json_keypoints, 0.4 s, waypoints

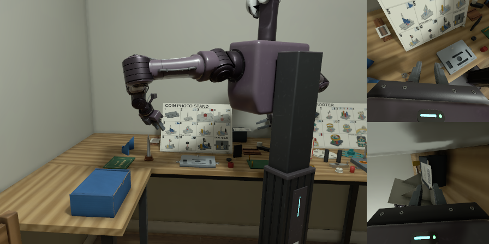R 494 -457 906, 52 78 -34, -19 -28 -94, 26. L 453 284 985, 25 -62 -74, -93 -37 0, 30. Base. Camera -726 832 1304, 84 -49 -22, -50 -87 1
{"right": {"points": [431.0, -550.9, 946.4, 497.8, -450.4, 927.3, 489.2, -463.5, 884.0]}, "left": {"points": [422.9, 358.9, 1074.5, 429.5, 275.0, 985.4, 476.0, 293.7, 985.3]}, "base": [0.0, 0.0, 0.000]}

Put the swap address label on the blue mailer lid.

{"right": {"points": [463.2, -514.1, 923.3, 530.0, -413.6, 904.3, 521.4, -426.6, 860.9]}, "left": {"points": [422.8, 359.2, 1074.5, 429.3, 275.2, 985.4, 475.8, 293.8, 985.3]}, "base": [-0.1, -0.1, 0.000]}
